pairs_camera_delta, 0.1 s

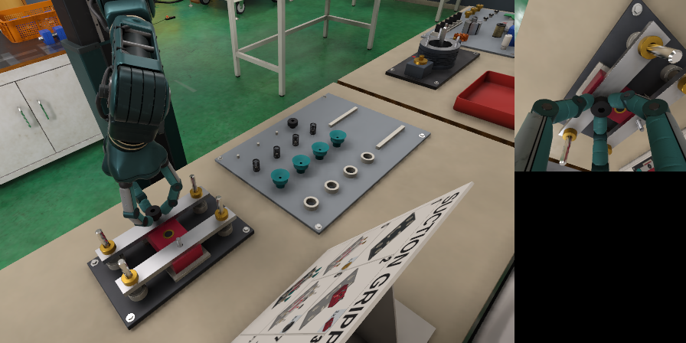R -187 69 586, 6 81 59, 76 35 -55, 22, tips 0 -18 152, 18 10 151, -17 10 152. Base. Camera 1350, -6 -75 -66

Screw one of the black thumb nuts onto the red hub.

position x=+2 y=+1 z=-1 rotation rx=+1.9 ry=+22.1 rz=+15.3 grip=-15 thumb thumb_x=+0 thumb_y=+7 thumb_z=-3 index index_x=-10 index_y=-5 index_z=-4 middle middle_x=+10 middle_y=-5 middle_z=-5 | base forward=+0 left=+0 turn_left=+0.0
